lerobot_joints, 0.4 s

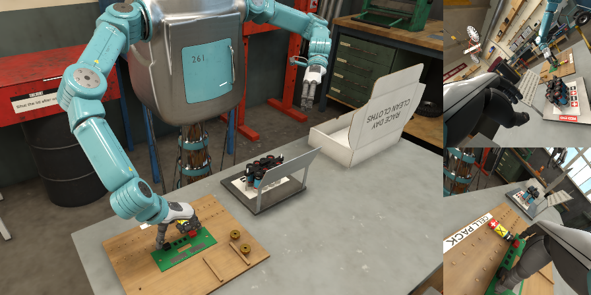R joints 76 48 -113 54 -33 58 73, 469 -349 894, -1 0 -100, 6 100 0, 71, tips 15 -12 123, 15 105 124, 7 44 74. L joints 36 68 -47 128 69 -33 -1, 415 165 1084, 24 -31 -92, -56 73 -39, 30, tips 15 -24 124, 24 -69 125, 6 -69 125. Torso joints 423. Base. Camera 994 -622 1557, -66 51 -55, 61 79 0
{"right_j1.pos": 75.7, "right_j2.pos": 47.9, "right_j3.pos": -113.0, "right_j4.pos": 54.4, "right_j5.pos": -32.6, "right_j6.pos": 57.6, "right_j7.pos": 72.5, "right_grip.pos": 74, "right_thumb_x.pos": 14.9, "right_thumb_y.pos": -12.1, "right_thumb_z.pos": 123.0, "right_index_x.pos": 14.9, "right_index_y.pos": 105.0, "right_index_z.pos": 123.7, "right_middle_x.pos": 6.6, "right_middle_y.pos": 43.6, "right_middle_z.pos": 73.7, "left_j1.pos": 36.1, "left_j2.pos": 67.7, "left_j3.pos": -46.8, "left_j4.pos": 127.6, "left_j5.pos": 69.5, "left_j6.pos": -32.8, "left_j7.pos": -1.2, "left_grip.pos": 31, "left_thumb_x.pos": 15.2, "left_thumb_y.pos": -24.0, "left_thumb_z.pos": 124.4, "left_index_x.pos": 23.7, "left_index_y.pos": -69.2, "left_index_z.pos": 125.1, "left_middle_x.pos": 6.5, "left_middle_y.pos": -69.1, "left_middle_z.pos": 124.8, "t1.pos": 423.4, "forward.pos": 0.0, "left.pos": 0.0, "turn_left.pos": 0.0}

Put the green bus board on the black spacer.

{"right_j1.pos": 74.3, "right_j2.pos": 46.5, "right_j3.pos": -112.7, "right_j4.pos": 52.0, "right_j5.pos": -32.2, "right_j6.pos": 58.0, "right_j7.pos": 71.7, "right_grip.pos": 74, "right_thumb_x.pos": 15.0, "right_thumb_y.pos": -12.4, "right_thumb_z.pos": 123.3, "right_index_x.pos": 15.0, "right_index_y.pos": 105.2, "right_index_z.pos": 123.7, "right_middle_x.pos": 6.6, "right_middle_y.pos": 43.6, "right_middle_z.pos": 73.8, "left_j1.pos": 36.1, "left_j2.pos": 67.7, "left_j3.pos": -46.8, "left_j4.pos": 127.6, "left_j5.pos": 69.5, "left_j6.pos": -32.8, "left_j7.pos": -1.2, "left_grip.pos": 31, "left_thumb_x.pos": 15.4, "left_thumb_y.pos": -24.4, "left_thumb_z.pos": 123.9, "left_index_x.pos": 23.6, "left_index_y.pos": -69.3, "left_index_z.pos": 125.0, "left_middle_x.pos": 6.5, "left_middle_y.pos": -69.3, "left_middle_z.pos": 124.9, "t1.pos": 423.5, "forward.pos": -0.1, "left.pos": -0.2, "turn_left.pos": 0.0}
